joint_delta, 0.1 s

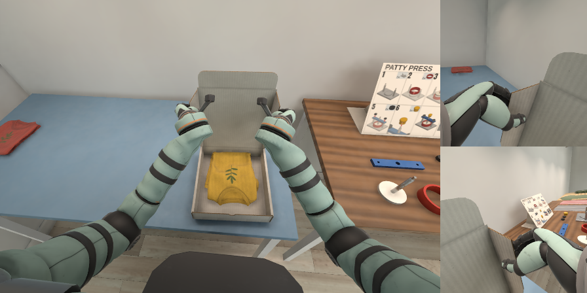R joints 30 9 -26 102 3 -101 149, 569 -128 293, 76 30 -57, 36 -93 0, 14, tips 15 28 105, 19 55 105, 4 53 105. L joints 28 6 -23 103 0 -99 145, 567 134 294, 77 -29 -57, -36 -93 0, 16, tips 14 -26 105, 18 -55 104, 6 -54 106. Torso joints 389. Base. Head 5 50. Camera 78 7 716, 63 6 -78, 9 -100 0

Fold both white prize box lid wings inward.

R499504502505512502489508t498494500i498506499m499507498 L498507500503508508492509t499507500i500495500m496493498 E501500
